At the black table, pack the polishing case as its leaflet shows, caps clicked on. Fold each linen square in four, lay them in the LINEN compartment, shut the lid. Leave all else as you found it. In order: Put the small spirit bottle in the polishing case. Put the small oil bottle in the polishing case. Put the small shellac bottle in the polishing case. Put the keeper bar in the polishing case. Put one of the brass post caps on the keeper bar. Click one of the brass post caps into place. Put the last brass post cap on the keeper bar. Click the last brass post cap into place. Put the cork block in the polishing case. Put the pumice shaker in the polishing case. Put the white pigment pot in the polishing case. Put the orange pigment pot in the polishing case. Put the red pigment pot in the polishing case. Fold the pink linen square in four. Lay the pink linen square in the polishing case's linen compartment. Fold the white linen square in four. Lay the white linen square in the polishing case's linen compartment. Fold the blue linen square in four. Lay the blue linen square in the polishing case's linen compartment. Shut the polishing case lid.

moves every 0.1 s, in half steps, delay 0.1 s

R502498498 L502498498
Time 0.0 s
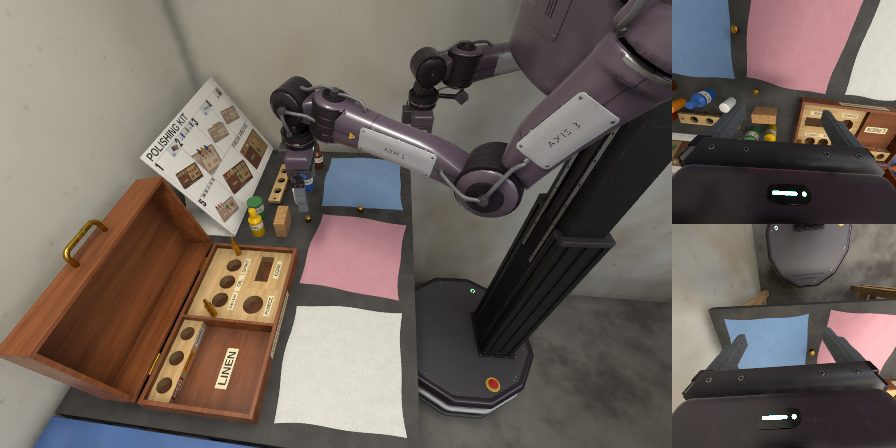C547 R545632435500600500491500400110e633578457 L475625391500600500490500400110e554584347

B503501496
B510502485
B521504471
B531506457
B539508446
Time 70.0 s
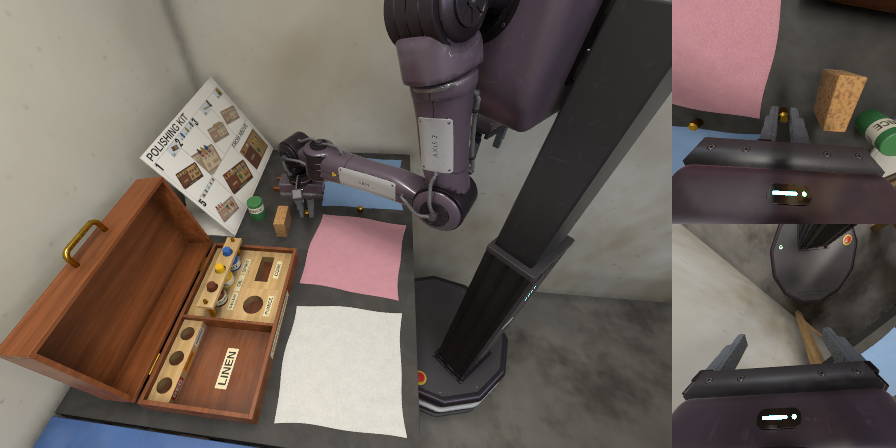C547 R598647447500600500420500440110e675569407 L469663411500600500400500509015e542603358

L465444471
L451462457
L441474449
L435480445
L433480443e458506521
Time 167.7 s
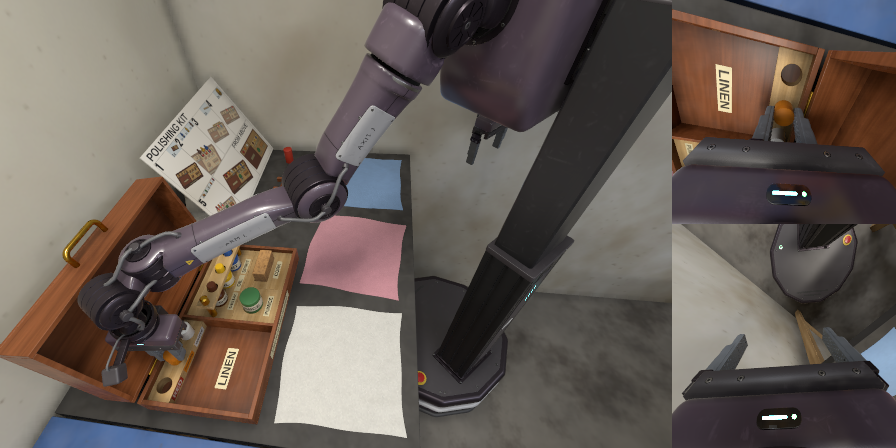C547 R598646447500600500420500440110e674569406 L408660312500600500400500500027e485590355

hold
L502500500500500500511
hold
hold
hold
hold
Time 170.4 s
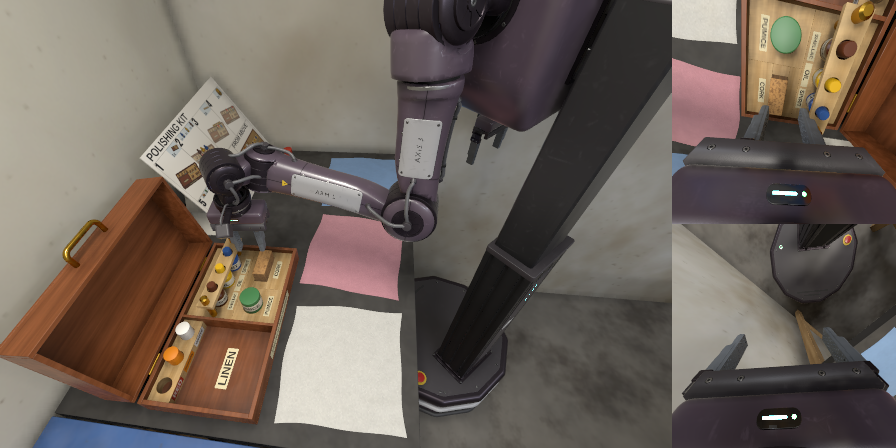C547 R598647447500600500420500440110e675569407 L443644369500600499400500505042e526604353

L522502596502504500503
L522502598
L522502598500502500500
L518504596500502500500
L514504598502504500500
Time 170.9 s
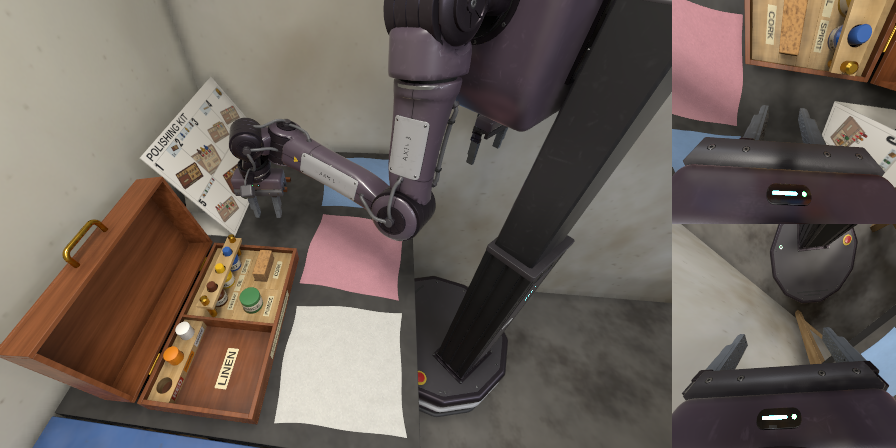C547 R598647447500600500420500440110e675569407 L449645398500600499400500508045e521604354

L508506598504504500500
L502508598506502500500
L500510600e471500561
L500508600504500500500e471498565
L500508598506500500500e479496570
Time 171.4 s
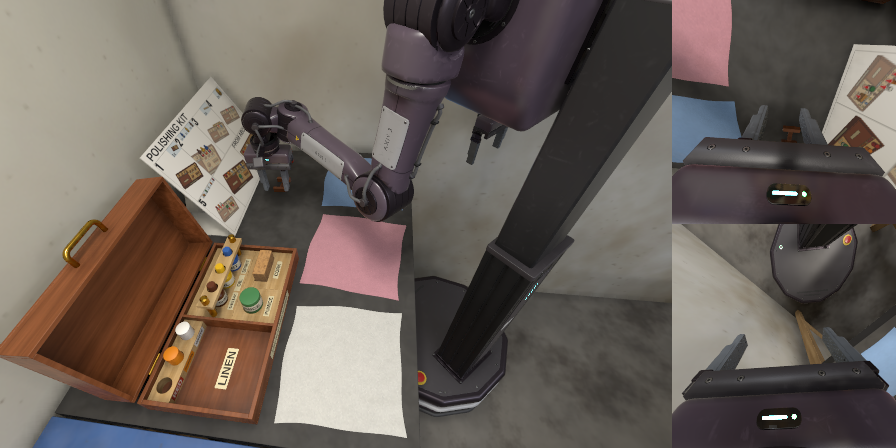C547 R598647447500600500420500440110e675569407 L450648426500600502400500510045e513604369

L502508598506502500500e485492574
L500508598504502500500e489488576
L500508598504502500500e491484580
L500508598504502500500
L500508598504500500500
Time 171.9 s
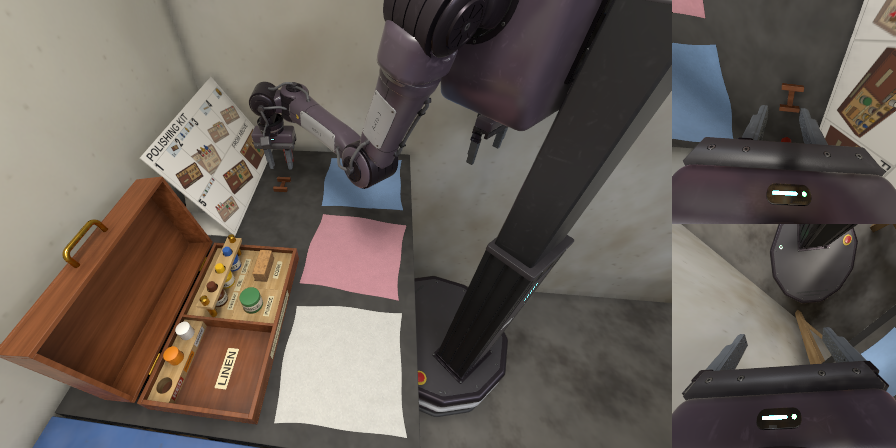C547 R598647447500600500420500440110e675569407 L449651454501600506401501512045e510600390

L500508598506500500500
L498508596
L500508586504502500500
L499506574504502502500
L499504554
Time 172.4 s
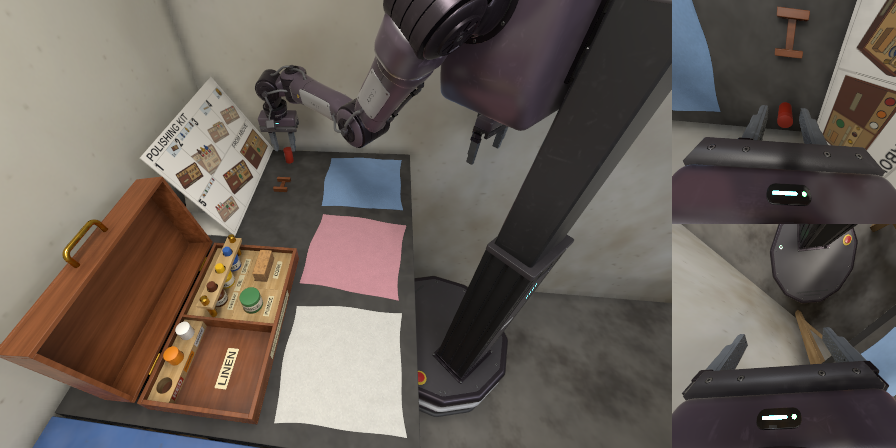C547 R598647448500600500420500440110e675569407 L449654479502600509401500512045e508589411

L501500536504500500500
L500500516
hold
hold
L500498498
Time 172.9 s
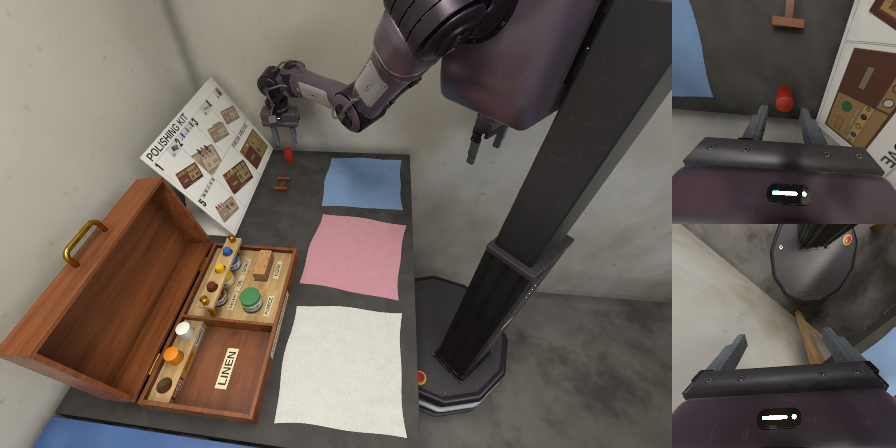C547 R598647447500600500420500440110e675568407 L449654484502599511401500512045e507586415

hold
L500504498498500500500
L500510496
L500516496496500502500
L502522496496500502497
L500524496496502502500
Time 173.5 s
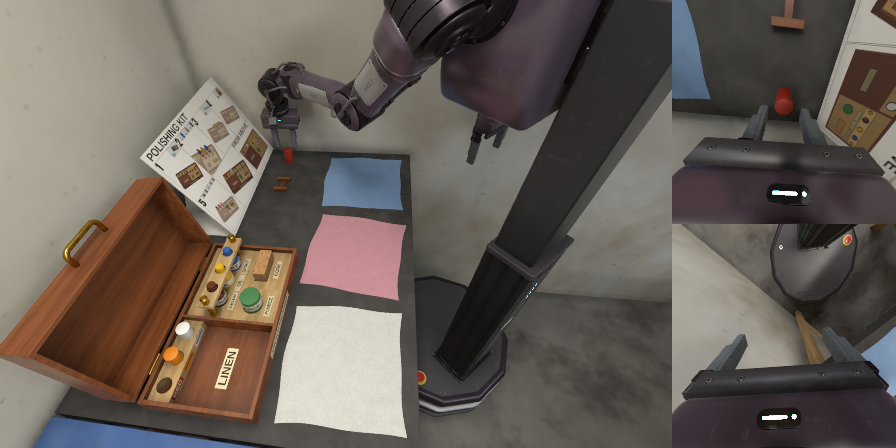C547 R598647448500600500420500440110e675569407 L449657484501600508401500512045e506585416

L500524496496500500500
L500516498496500500500
L500508498
L500504496
hold
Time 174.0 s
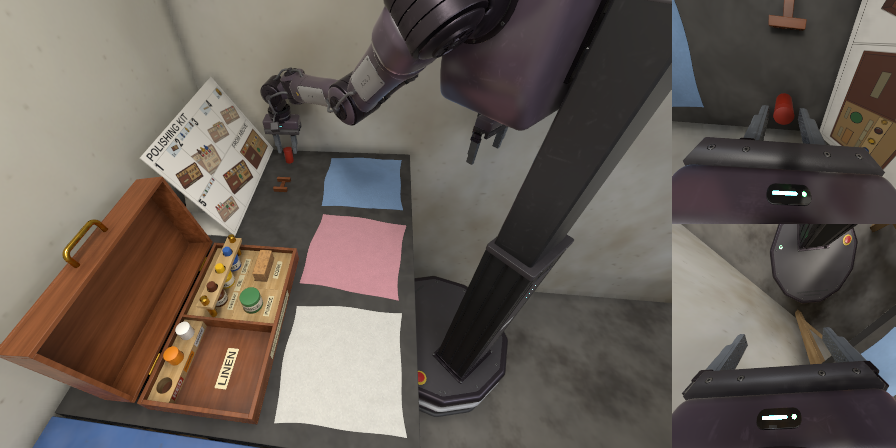C547 R598647448500600500420500440110e675568407 L449662484501600505401500513042e504583417

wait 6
L500498496
hold
hold
hold
L500498498500500500460
L500498498500500500460
L500498498500500500460
hold
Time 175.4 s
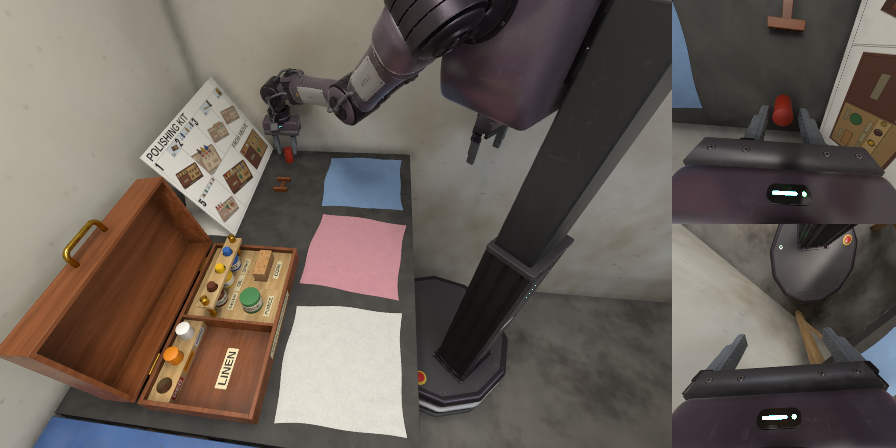C547 R598647448500600500420500440110e675568407 L449663484501600505401500513041e504583417

L500498498500500500460
hold
hold
L502498496
hold
hold
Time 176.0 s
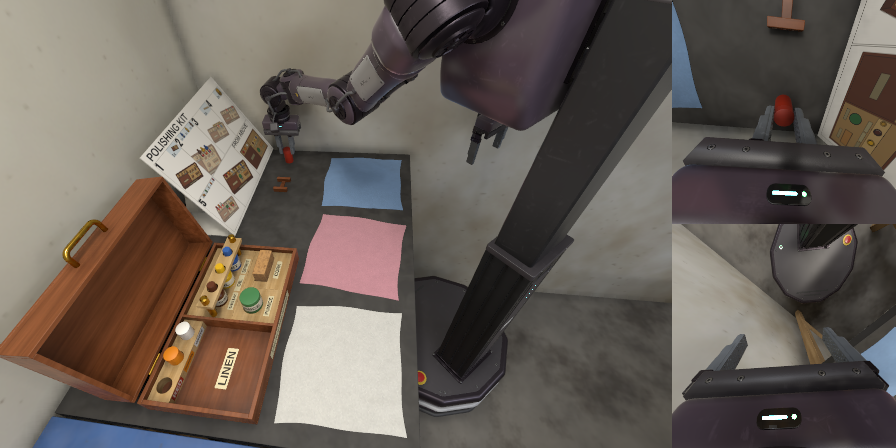C547 R598647448500600500420500440110e675568407 L449663484501600505401500513028e504583417

hold
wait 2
L502478494
L504456486
L505442470500498500500
L507438452
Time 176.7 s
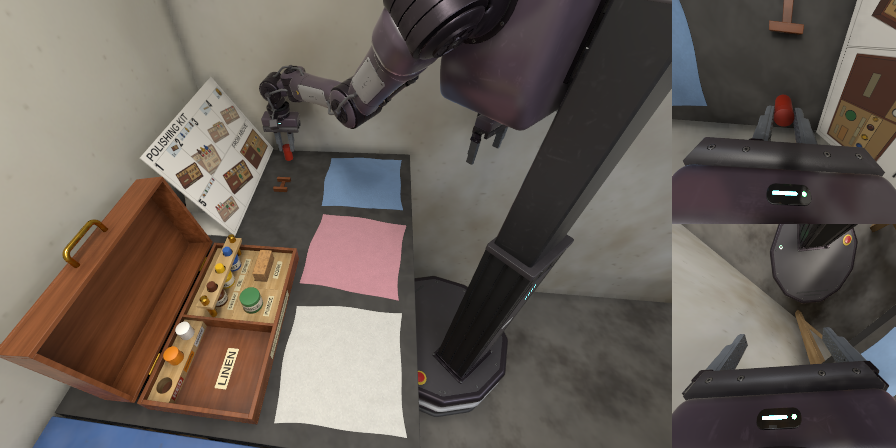C547 R598647448500600500420500440110e675568407 L449656482501600505401500513028e506587413

L507454430500496500500
L506474410500492500500
L504488400500490498500
L502492396500492498500e499532420
L502492396498492500500
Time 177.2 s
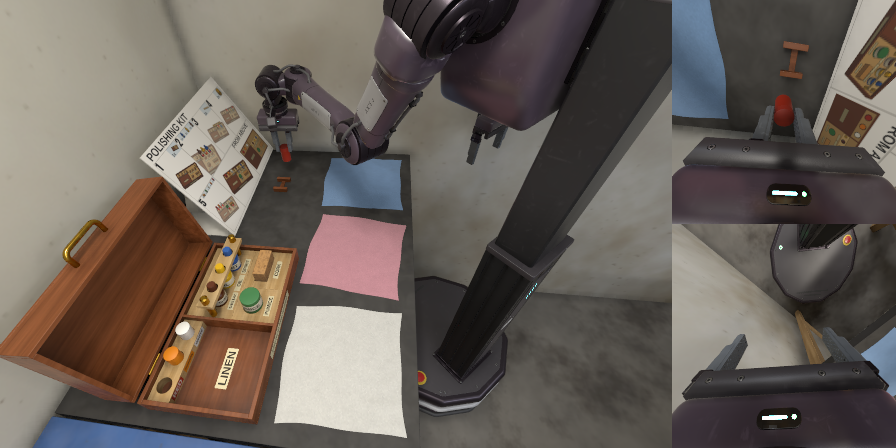C547 R598647447500600500420500440110e675569406 L451648463500600506400499507028e507597396

L502492398498492500500
L502492398498490500500
L502492396500490500500
L502492396500492500500
L504492398500492498500
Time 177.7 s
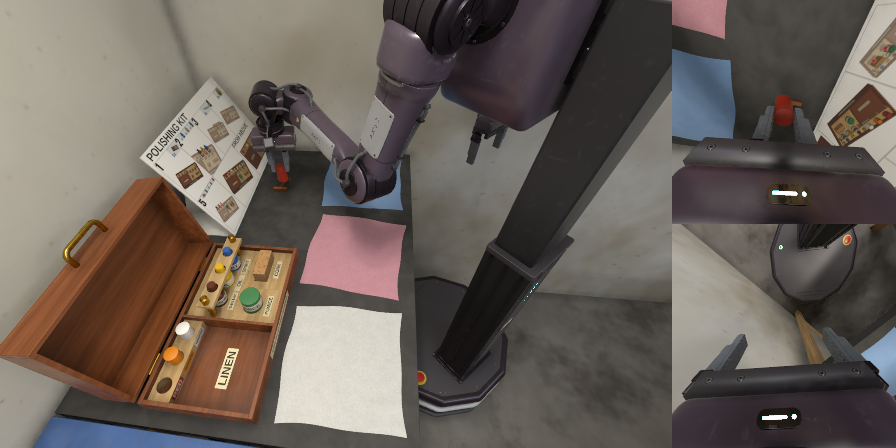C547 R598647447500600500420500440110e675569407 L451645433499600506400499499028e510604369

L502492400498492500500e517498434
L502492400498492500500e521496438
L502492400500490500500e529496443
L504492400500490500500
L504492400498492500500
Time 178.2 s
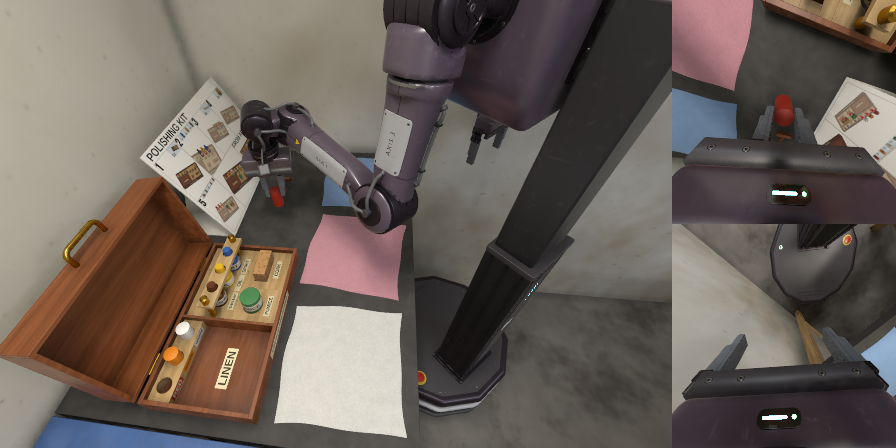C547 R598647447500600500420500440110e675569406 L451643408499600506400500491028e516603355

L504492400498492500500
L500492404500490500500
L496494410500486500500e524494480
L488496412498476500500e510496482
L480498414498470500500e510500498
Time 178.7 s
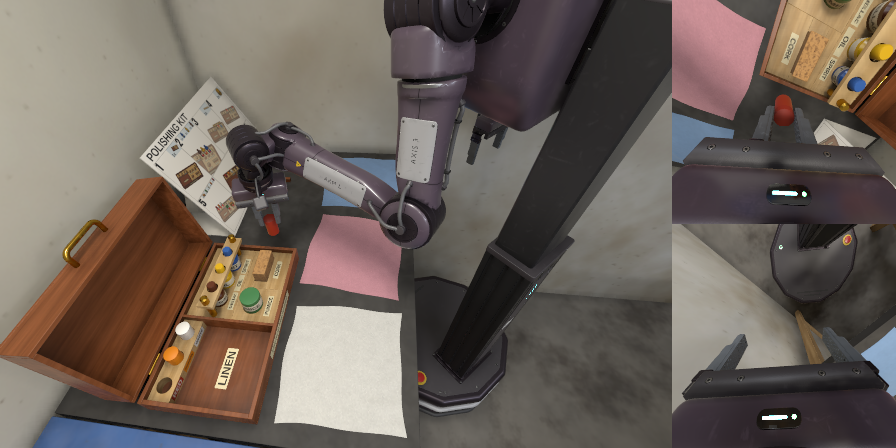C547 R598646447500600500420500440110e675569406 L451641381499600506402500481028e526602347

L478500416500468500500e510504512
L479500418500466500500e500502510
L479498420498466500500
L479498420498466500500
L479498420500468500500e486504510
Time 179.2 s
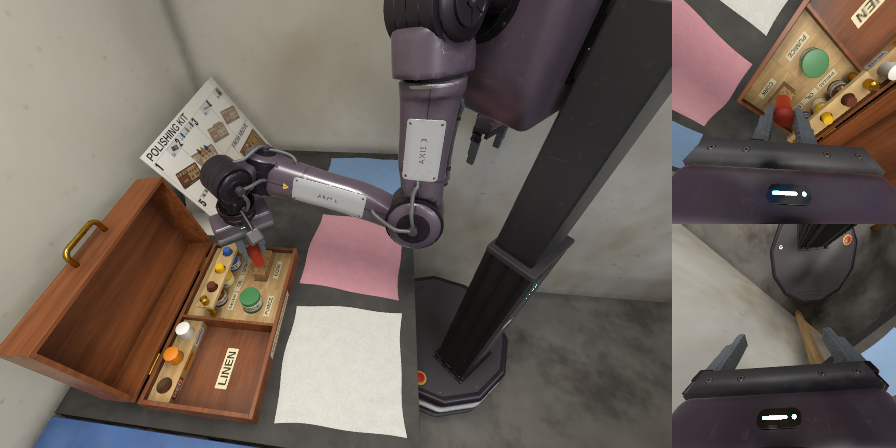C547 R598646447500600500420500440110e675569406 L445641358497600505412500452028e527602348

L479498420500468500500e482504512
L479500422498466500500e474500502
L477498420498466502500e468496497
L479498420500468502500
L479498420500468500500
